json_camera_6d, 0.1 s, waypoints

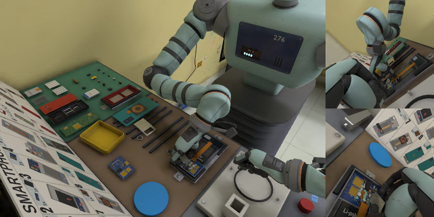R 62 155 629, -2 77 64, -85 32 -42, 13, tips 15 21 91, 14 57 91, 6 36 62. L 198 151 536, -34 49 80, 74 67 -10, 0, tips 18 -37 67, 15 -38 104, 5 -37 62. Base. Camera 537, 1 -77 -64
{"right": {"position": [0.062, 0.155, 0.629], "rotation": [0.530, 0.549, -0.646, -0.847, 0.323, -0.422], "gripper": 0.013, "thumb": [0.015, 0.021, 0.091], "index": [0.014, 0.057, 0.091], "middle": [0.006, 0.036, 0.062]}, "left": {"position": [0.198, 0.151, 0.536], "rotation": [0.583, -0.557, 0.591, 0.737, 0.670, -0.095], "gripper": 0.000, "thumb": [0.018, -0.037, 0.067], "index": [0.015, -0.038, 0.104], "middle": [0.005, -0.037, 0.062]}, "base": [0.000, 0.000, 0.000]}

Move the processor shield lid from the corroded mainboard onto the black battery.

{"right": {"position": [0.062, 0.155, 0.629], "rotation": [0.529, 0.548, -0.648, -0.848, 0.323, -0.420], "gripper": 0.014, "thumb": [0.015, 0.021, 0.090], "index": [0.014, 0.058, 0.091], "middle": [0.006, 0.036, 0.061]}, "left": {"position": [0.198, 0.151, 0.536], "rotation": [0.583, -0.557, 0.591, 0.737, 0.670, -0.095], "gripper": 0.000, "thumb": [0.018, -0.037, 0.067], "index": [0.015, -0.039, 0.105], "middle": [0.005, -0.037, 0.063]}, "base": [0.000, 0.000, 0.000]}
